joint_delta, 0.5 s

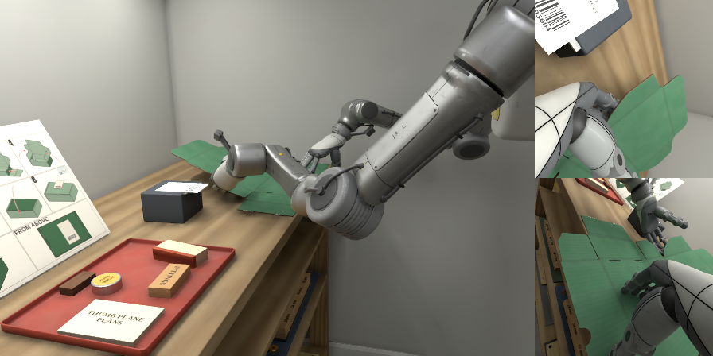R joints 14 39 -18 115 54 -70 -16, 572 -248 865, 6 5 -100, 63 77 8, 95, tips 10 -2 135, 25 104 137, 6 114 134, -11 113 131. L joints 39 12 -39 76 30 -31 141, 789 -71 947, 38 -92 9, -60 -18 78, 104, tips 9 10 133, 24 -115 134, 7 -113 136, -11 -113 131. Torso joints 778. Base. Camera 126 950 1226, 45 -85 -26, -89 -46 -4

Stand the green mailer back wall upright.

R460427483540298466684503t498492498i500501500m501495503r500500500 L689678135508920792263500t500500500i501505502m499501500r500500500 B500500500
